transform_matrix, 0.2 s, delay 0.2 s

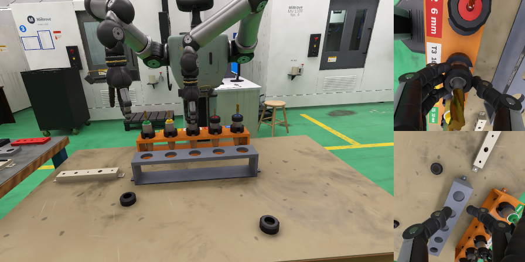R 597 -258 267, 0 1 -100, -87 -49 -1, 23, tips 0 -21 145, 23 103 129, 0 20 147, -23 103 129. L 388 -46 168, 0 -1 -100, 100 9 0, 42, tips 0 29 144, 23 -22 145, 0 -31 146, -23 -22 145. Base. Camera 1265 -28 450, -93 0 -36, 2 100 -5
right matrix: 0.493 -0.870 0.002 0.597 -0.870 -0.493 0.010 -0.258 -0.008 -0.007 -1.000 0.267; gripper: 0.023; thumb: 0.000 -0.021 0.145; index: 0.023 0.103 0.129; middle: 0.000 0.020 0.147; ring: -0.023 0.103 0.129
left matrix: -0.094 0.996 -0.003 0.388 0.995 0.094 -0.011 -0.046 -0.011 -0.004 -1.000 0.168; gripper: 0.042; thumb: 0.000 0.029 0.144; index: 0.023 -0.022 0.145; middle: 0.000 -0.031 0.146; ring: -0.023 -0.022 0.145
base: 0.000 0.000 0.000

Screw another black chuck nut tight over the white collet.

right matrix: 0.493 -0.870 0.003 0.597 -0.870 -0.493 0.011 -0.258 -0.008 -0.008 -1.000 0.268; thumb: 0.000 -0.022 0.145; index: 0.023 0.102 0.129
left matrix: 0.731 0.683 -0.003 0.386 0.683 -0.731 -0.011 -0.050 -0.010 0.006 -1.000 0.167; gripper: 0.027; thumb: 0.000 0.007 0.137; index: 0.023 -0.014 0.143; middle: 0.000 -0.010 0.141; ring: -0.023 -0.013 0.143
